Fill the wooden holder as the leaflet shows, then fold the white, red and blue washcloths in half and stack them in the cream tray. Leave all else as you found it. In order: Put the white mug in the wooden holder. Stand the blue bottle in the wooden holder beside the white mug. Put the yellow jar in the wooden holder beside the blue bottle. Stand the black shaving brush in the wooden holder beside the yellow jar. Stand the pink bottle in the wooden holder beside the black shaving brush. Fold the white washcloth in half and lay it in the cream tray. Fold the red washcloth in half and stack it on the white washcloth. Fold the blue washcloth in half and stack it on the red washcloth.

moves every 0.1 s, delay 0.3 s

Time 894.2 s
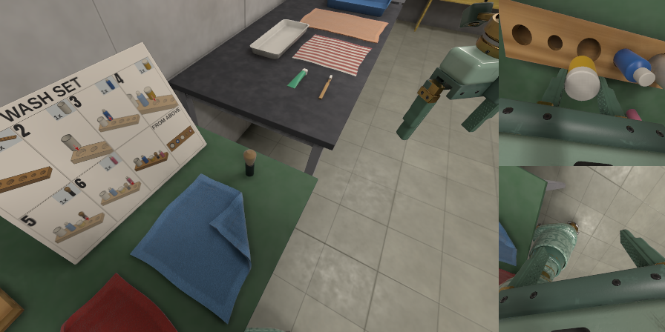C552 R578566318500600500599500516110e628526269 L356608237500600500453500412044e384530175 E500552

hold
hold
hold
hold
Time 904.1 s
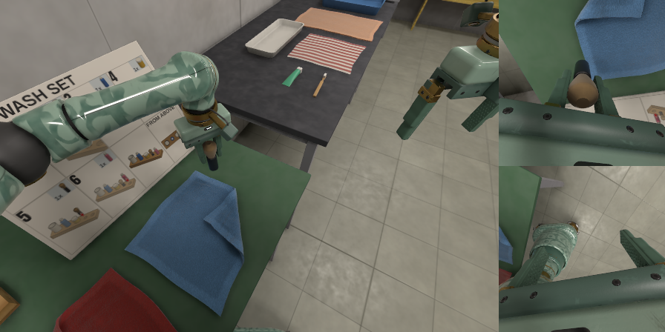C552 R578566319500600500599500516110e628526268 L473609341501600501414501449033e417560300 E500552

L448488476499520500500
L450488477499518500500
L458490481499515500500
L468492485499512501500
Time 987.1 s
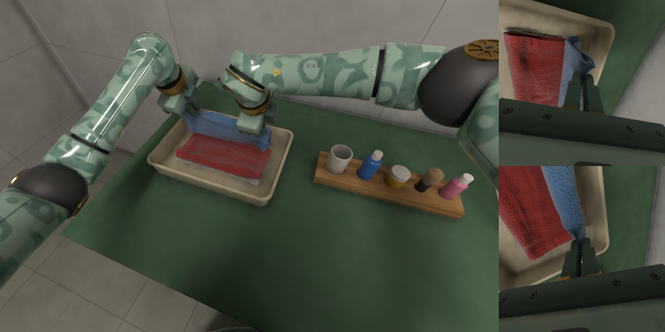C552 R508604359514591539532459585005e564539307 L461604377515591539532458585006e423578294 E500552

R493521480498500500500 L492521480e491516483
R493520481 L493520481498500501500
R494518482499500501500 L494519482
R495516485499500501500 L495516485
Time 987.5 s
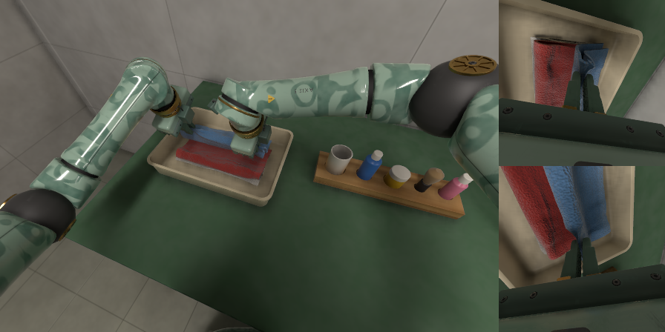C552 R505613350514592537532460586005e563543307 L458613368514592537532460586006e417585287 E500552

R496513488 L496513488
R497508492 L498508492499500500500
R498505494e498499500 L498505495
hold
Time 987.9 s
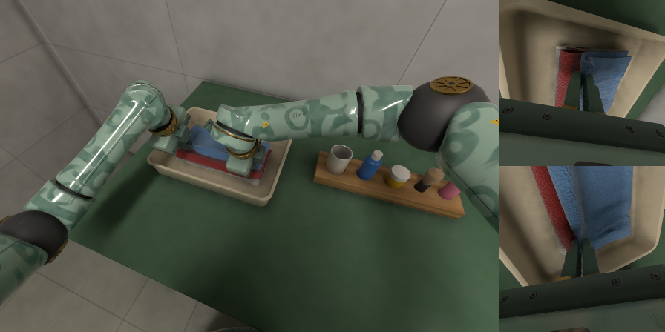C552 R502621343513592536533462587005e562549307 L455621361513592536533462586006e413590281 E500552

hold
hold
hold
hold
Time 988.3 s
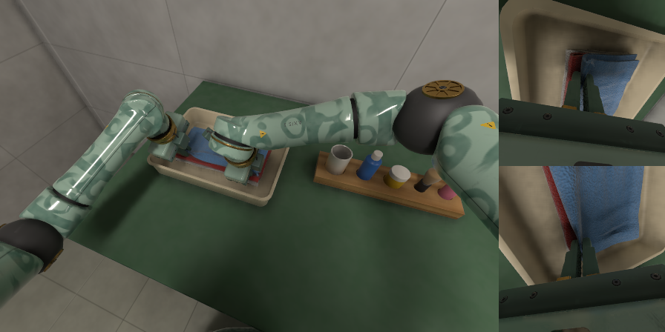C552 R501623341513593535533462587005e561549307 L455623359513593535533462586006e412592279 E500552

R500500499500500500529 L500500499500500500528
R500500498 L500500498
R499500497 L499499497
R499499496 L499498496
R499496496 L499496496
R499492497 L499493497
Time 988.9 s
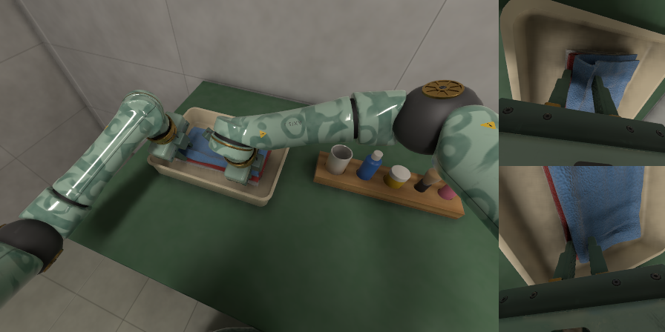C552 R501623341513593535533462587033e561549307 L455624358513593535533462586034e412592279 E500552

R500484498499500500500 L499484497499500500500
R502475496498500501526 L499475496498500501526
R505466490495500502500 L498466490495500502500
R506460481493500503500 L496461481493500503500
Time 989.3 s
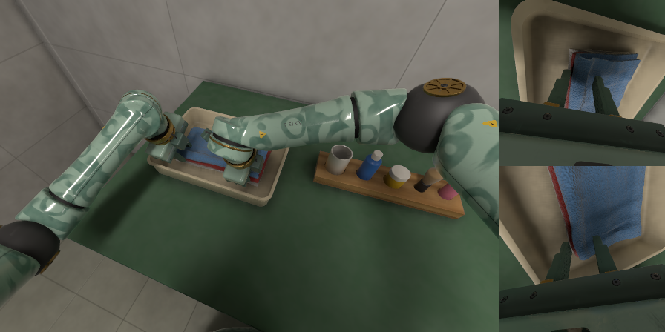C552 R501622339513593535533462587034e561548307 L454622357513593535533462586034e411592278 E500552

R507458471490500503500 L493458470490500504500
R508458462488500504500 L490458462487500505500
R509458458486500504500 L488458459486500505500
R509459458486500505500 L488459458486500505500
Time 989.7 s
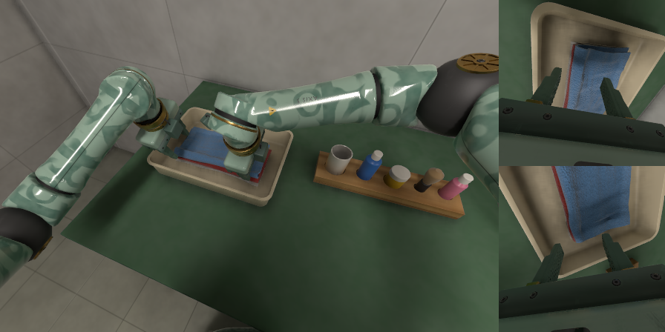C552 R502609335511595530534468589060e566540307 L453609353511595530534468589060e408586282 E500552

R508462461487500504500 L489462460486500505500
R507467466489500503500 L490468465488500504500e478446503
R505477475492500502500 L493477475491500503500e485459501
R503486485494500502500 L495486485494500502500e492474500
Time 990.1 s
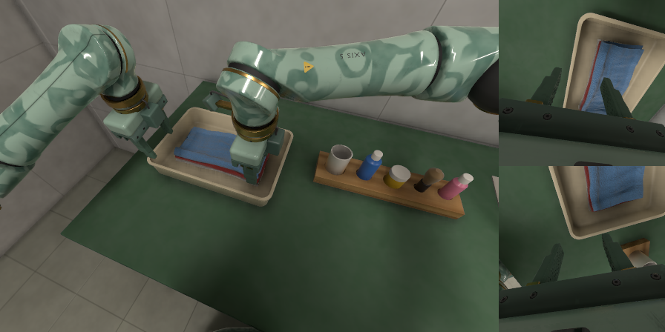C552 R506592319504599513535487593060e575532306 L449592337505599514535485592060e396567287 E500552

R501494493 L498493493e497487500
L500497497498500500500
R500500499
hold
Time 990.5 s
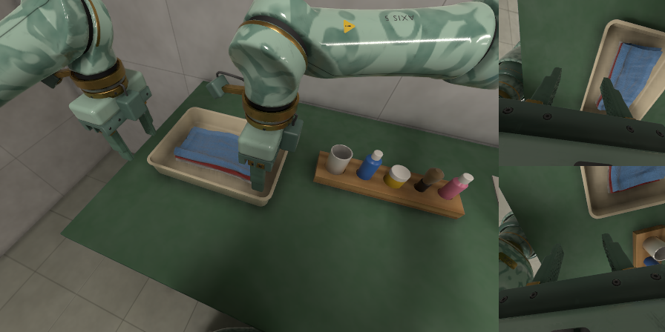C552 R508582309500600501535499594060e580528305 L446582327500600502536498593060e390551288 E500552

hold
hold
hold
hold
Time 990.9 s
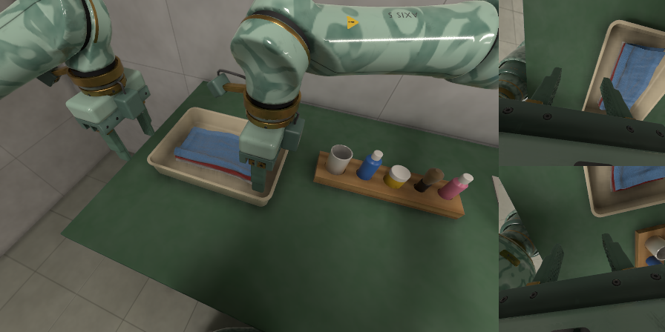C552 R508582308500600500535500594060e580528305 L446581326500600500536500593060e389549288 E500552

hold
hold
hold
hold
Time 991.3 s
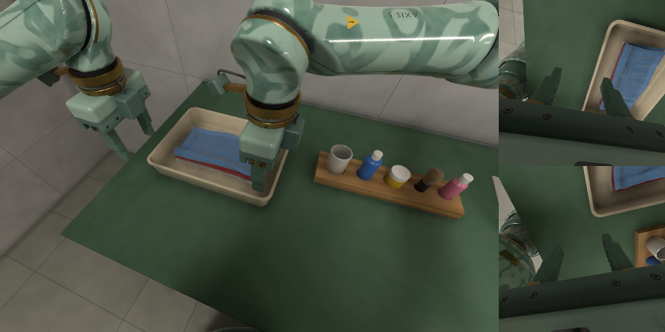C552 R508582308500600500535500594060e580528305 L446581326500600500536500593060e389549288 E500552

hold
hold
hold
hold
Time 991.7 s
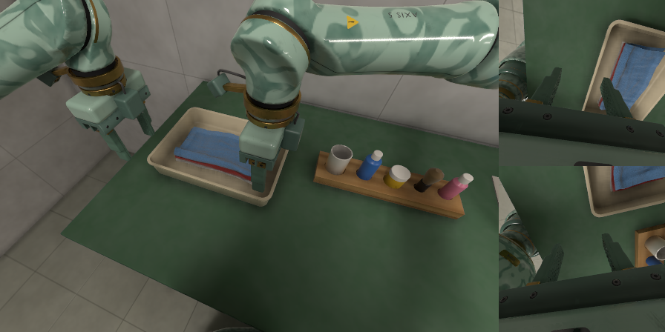C552 R508582308500600500535500594060e580528305 L446581326500600500536500593060e389549288 E500552

done
